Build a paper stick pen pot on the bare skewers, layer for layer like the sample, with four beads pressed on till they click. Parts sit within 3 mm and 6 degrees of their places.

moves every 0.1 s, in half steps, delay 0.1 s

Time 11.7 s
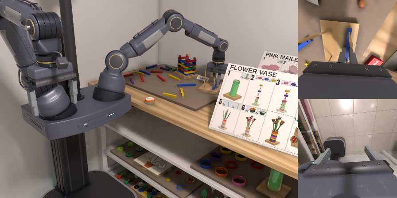C522 R434585437500600500429500430110e379515492 L597638629500600500587500450011e530545607

hold
hold
L499498501500500500517
hold
hold
L497498500
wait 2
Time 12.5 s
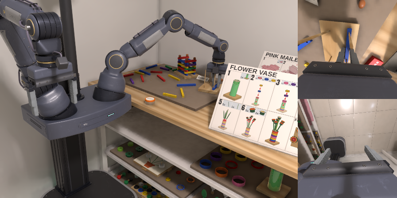C522 R434585437500600500429500430110e379515492 L597639629500600500587500450024e530545607

L497480500
L497450500
L497420500501502499500
L496402501501504499500
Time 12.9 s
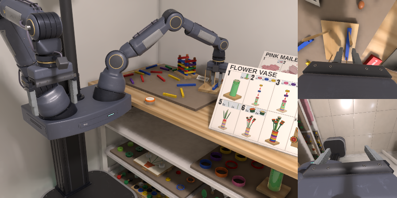C522 R434585437500600500429500430110e379515492 L597633629500600500587500450028e528541606

L480404509500514500500
L456426519499526501500
L435446526500534500500
L423458533500536500500
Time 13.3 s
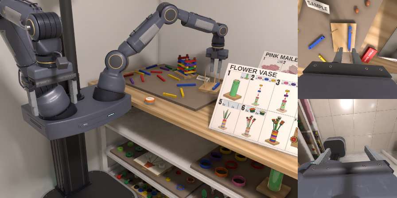C522 R434585437500600500429500430110e379515492 L591615631500600500579500439028e518531608

L418474535500536500500
L415486538500536500500
L417500536499536501500
L418514535499536501500
